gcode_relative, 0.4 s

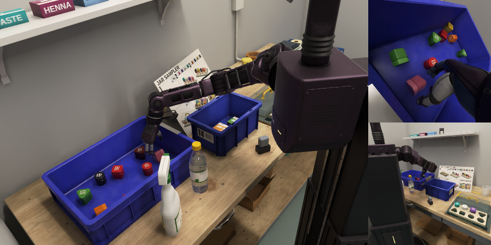R 504 -321 82, -6 -30 -95, 52 81 -29, 58, tips 13 4 105, 20 74 105, 6 75 105, -9 34 55, -18 33 50. Base. Camera 342 633 846, 3 -82 -57, -100 2 -9

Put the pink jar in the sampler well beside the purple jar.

G91 G1 X-0.7 Y-4.7 Z-7.7 A6.1 B1.7 C-19.1 S59.1
